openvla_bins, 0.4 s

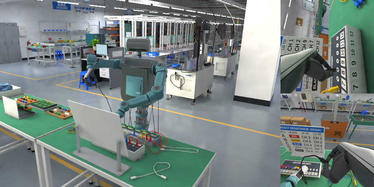R -341 -56 1649, 53 85 -1, -74 46 -49, 0, tips 18 35 107, 19 56 108, 6 45 63. L -194 288 1598, 14 94 -31, 94 -3 34, 0, tips 16 -37 124, 16 -57 125, 6 -45 62. Base. Camera 832, 1 -96 -28

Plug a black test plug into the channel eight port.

128 128 128 128 128 128 1 128 128 128 128 128 128 128 128 128 128 134 130 128 128 128 1 129 123 124 129 134 123 128 128 128 128 128 128
